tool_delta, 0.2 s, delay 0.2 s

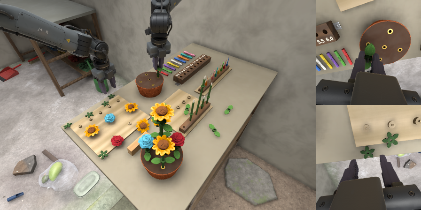R -251 545 662, 0 100 0, -62 0 -79, 48. L -7 458 720, -5 99 11, -93 0 -38, 17. Base. Camera 601, -1 71 70, 100 2 0

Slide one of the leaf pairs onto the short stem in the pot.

R500500504 L500499503500500500494 B500500500
